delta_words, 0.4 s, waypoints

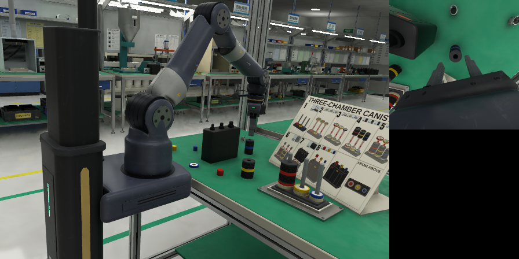R 256 314 1240, 0 100 0, 21 0 98, 52. Base. Camera 413, 2 25 97, 100 -7 0

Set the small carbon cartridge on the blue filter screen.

R left 1 down 1 away 6 tipaway 0 B500500500
